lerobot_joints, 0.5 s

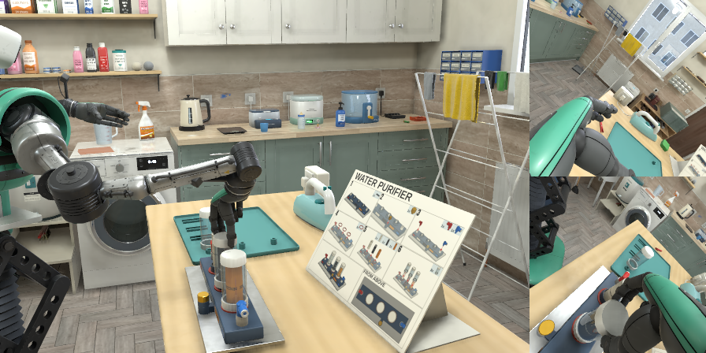R joints -42 62 64 75 104 -104 -94, 222 -626 164, 1 -1 -100, 48 88 0, 49, tips 15 12 124, 24 76 125, 6 76 125, -9 40 64, -21 39 58. L joints 29 39 -9 118 76 -58 67, 495 95 366, 1 -96 -27, -100 -3 8, 96, tips 15 12 123, 21 -106 124, 4 -106 125, -13 -107 122, -28 -104 102. Torso joints 335. Base. Camera -580 -1316 570, 79 56 -24, 58 -82 -2
{"right_j1.pos": -41.6, "right_j2.pos": 61.9, "right_j3.pos": 64.0, "right_j4.pos": 74.8, "right_j5.pos": 103.7, "right_j6.pos": -104.2, "right_j7.pos": -94.1, "right_grip.pos": 51, "right_thumb_x.pos": 14.7, "right_thumb_y.pos": 12.2, "right_thumb_z.pos": 124.3, "right_index_x.pos": 23.8, "right_index_y.pos": 76.4, "right_index_z.pos": 124.9, "right_middle_x.pos": 5.9, "right_middle_y.pos": 75.7, "right_middle_z.pos": 125.1, "right_ring_x.pos": -9.5, "right_ring_y.pos": 40.4, "right_ring_z.pos": 63.8, "right_little_x.pos": -21.3, "right_little_y.pos": 39.1, "right_little_z.pos": 57.9, "left_j1.pos": 29.0, "left_j2.pos": 38.8, "left_j3.pos": -8.8, "left_j4.pos": 118.5, "left_j5.pos": 76.1, "left_j6.pos": -58.3, "left_j7.pos": 67.0, "left_grip.pos": 100, "left_thumb_x.pos": 15.1, "left_thumb_y.pos": 12.0, "left_thumb_z.pos": 123.1, "left_index_x.pos": 21.1, "left_index_y.pos": -105.6, "left_index_z.pos": 124.2, "left_middle_x.pos": 4.0, "left_middle_y.pos": -106.2, "left_middle_z.pos": 125.3, "left_ring_x.pos": -12.6, "left_ring_y.pos": -106.9, "left_ring_z.pos": 121.5, "left_little_x.pos": -28.1, "left_little_y.pos": -104.4, "left_little_z.pos": 102.2, "t1.pos": 335.2, "forward.pos": 0.0, "left.pos": 0.0, "turn_left.pos": 0.0}

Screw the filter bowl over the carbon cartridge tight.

{"right_j1.pos": -46.1, "right_j2.pos": 41.0, "right_j3.pos": 73.7, "right_j4.pos": 103.0, "right_j5.pos": 84.2, "right_j6.pos": -77.4, "right_j7.pos": -36.0, "right_grip.pos": 35, "right_thumb_x.pos": 16.7, "right_thumb_y.pos": 27.2, "right_thumb_z.pos": 123.3, "right_index_x.pos": 22.8, "right_index_y.pos": 69.4, "right_index_z.pos": 124.9, "right_middle_x.pos": 5.9, "right_middle_y.pos": 68.7, "right_middle_z.pos": 124.1, "right_ring_x.pos": -10.0, "right_ring_y.pos": 41.3, "right_ring_z.pos": 58.2, "right_little_x.pos": -20.7, "right_little_y.pos": 39.1, "right_little_z.pos": 54.3, "left_j1.pos": 28.9, "left_j2.pos": 38.8, "left_j3.pos": -8.7, "left_j4.pos": 118.5, "left_j5.pos": 76.1, "left_j6.pos": -58.2, "left_j7.pos": 66.9, "left_grip.pos": 100, "left_thumb_x.pos": 15.0, "left_thumb_y.pos": 12.0, "left_thumb_z.pos": 123.1, "left_index_x.pos": 21.1, "left_index_y.pos": -105.6, "left_index_z.pos": 124.2, "left_middle_x.pos": 4.0, "left_middle_y.pos": -106.2, "left_middle_z.pos": 125.3, "left_ring_x.pos": -12.6, "left_ring_y.pos": -106.9, "left_ring_z.pos": 121.5, "left_little_x.pos": -28.1, "left_little_y.pos": -104.4, "left_little_z.pos": 102.2, "t1.pos": 335.2, "forward.pos": 0.0, "left.pos": 0.0, "turn_left.pos": 0.0}
